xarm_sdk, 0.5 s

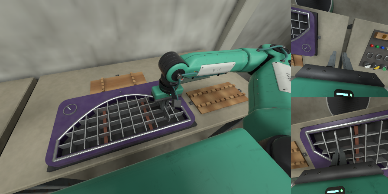R 370 -182 943, 0 0 -100, 0 100 0, 3. L 413 483 1107, 0 0 -100, -1 100 0, 22. Base. Head -17 50. Camera 127 -21 1344, 61 -19 -77, -29 -96 0
right.set_servo_cartesian([369.6, -181.5, 943.3, -180.0, -0.2, 179.8])
right.set_gripper_position(25)
left.set_servo_cartesian([413.4, 483.5, 1106.7, 180.0, 0.2, -179.7])
left.set_gripper_position(173)
base.move(0.0, 0.0, 0.0)
head.move(-17.0, 50.1)

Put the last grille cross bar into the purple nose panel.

right.set_servo_cartesian([369.9, -181.4, 937.0, -180.1, -0.1, 179.7])
right.set_gripper_position(0)
left.set_servo_cartesian([413.6, 483.4, 1106.8, 179.9, 0.2, -179.7])
